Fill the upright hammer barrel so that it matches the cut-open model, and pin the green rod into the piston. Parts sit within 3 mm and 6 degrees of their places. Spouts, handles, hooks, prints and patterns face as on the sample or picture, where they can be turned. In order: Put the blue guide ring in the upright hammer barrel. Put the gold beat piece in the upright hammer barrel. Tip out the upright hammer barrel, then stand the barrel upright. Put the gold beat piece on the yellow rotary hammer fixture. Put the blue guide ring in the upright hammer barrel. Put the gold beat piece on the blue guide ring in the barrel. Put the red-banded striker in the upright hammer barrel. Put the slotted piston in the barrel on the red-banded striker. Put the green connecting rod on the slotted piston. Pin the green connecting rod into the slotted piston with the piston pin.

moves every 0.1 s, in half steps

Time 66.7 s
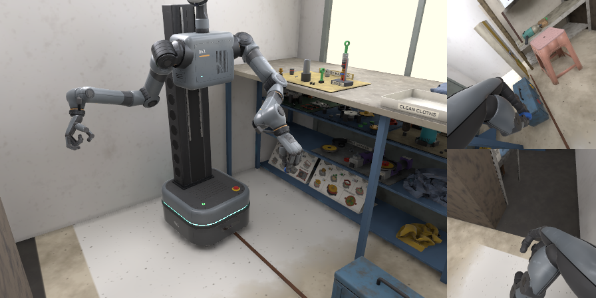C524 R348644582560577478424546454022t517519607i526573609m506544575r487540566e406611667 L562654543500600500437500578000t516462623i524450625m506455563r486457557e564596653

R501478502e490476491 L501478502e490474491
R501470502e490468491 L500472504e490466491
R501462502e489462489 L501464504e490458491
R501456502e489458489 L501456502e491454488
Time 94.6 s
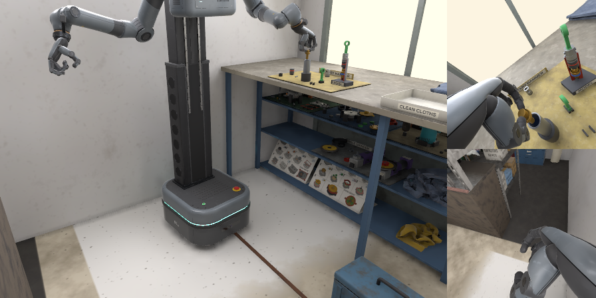C524 R348564582560577478424546454022t517519607i526573609m506544575r487540566e404531666 L608563692504600499417503444004t517469607i525443609m506455564r486457556e546511762

L503532503
L501534504
L499528503
L497518503
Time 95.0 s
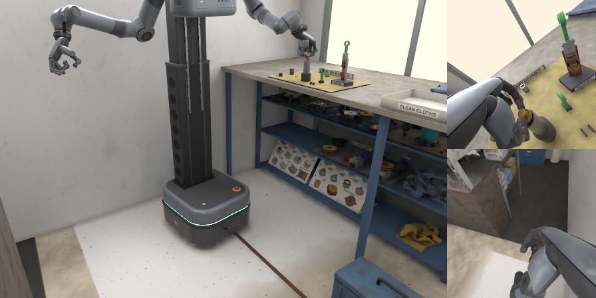C524 R349564582560577478424546454022t517519607i526573609m506544575r487540566e404531666 L609569692504600498417502444004t517469607i525443609m506455564r486457556e545513761

L497510503
L497508503
L499508503
hold
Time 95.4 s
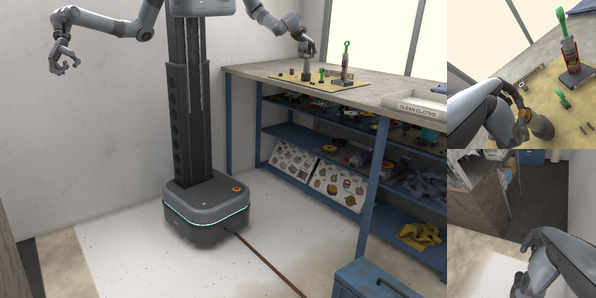C524 R348564582560577478424546454022t517519607i526573609m506544575r487540566e404531666 L608572692504600498417502444004t517469607i525443609m506455564r486457556e545513761

hold
hold
hold
hold
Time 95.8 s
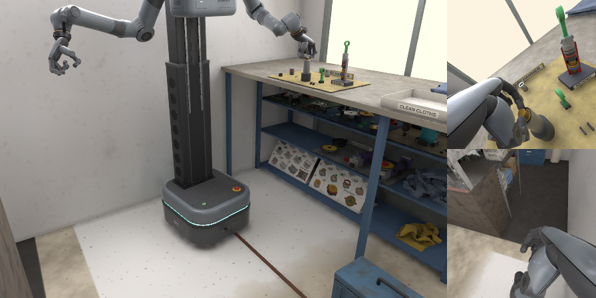C524 R349564582560577478424546454022t517519607i526573609m506544575r487540566e404531666 L609572692504600498417502444004t517469607i525443609m506455564r486457556e545513761

hold
L503502503
L505504502
hold
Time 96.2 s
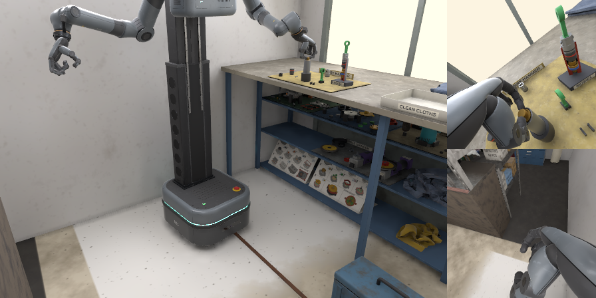C524 R349564582560577478424546454022t517519607i526573609m506544575r487540566e404531666 L609572692504600498417502444004t517470607i525443609m506455564r486457556e545513761

hold
Li499509494
L503502503t501496499i499504498
L505504502t500501500i500500501
L505504502i500499500
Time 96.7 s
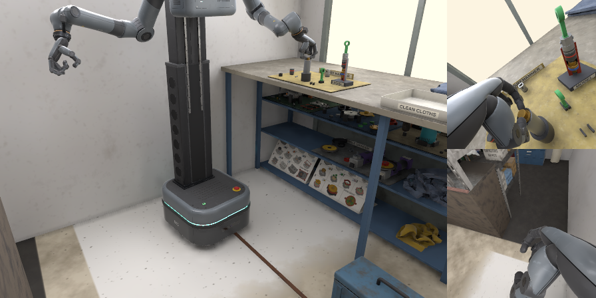C524 R348564582560577478424546454022t517519607i526573609m506544575r487540566e404531666 L610572691504600498417502444006t516471608i525442610m506455564r486457556e545513760

Lt500502500i500498500
Li500498499
L500500506t501507501i501491500m500501505r500501504e511498496
L499482515t501511500i501486500m500502507r500502506e508488503
